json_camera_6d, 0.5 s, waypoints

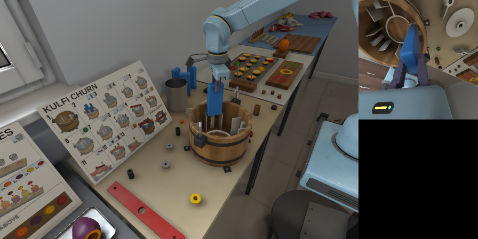R 131 -126 696, 5 78 62, -11 -61 78, 23. Base. Camera 564, -6 -78 -62
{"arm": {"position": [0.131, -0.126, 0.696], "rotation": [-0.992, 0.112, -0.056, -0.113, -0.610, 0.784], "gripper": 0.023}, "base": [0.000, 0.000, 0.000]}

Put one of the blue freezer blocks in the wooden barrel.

{"arm": {"position": [0.134, -0.077, 0.734], "rotation": [-0.992, 0.112, -0.057, -0.114, -0.610, 0.785], "gripper": 0.000}, "base": [0.000, 0.000, 0.000]}
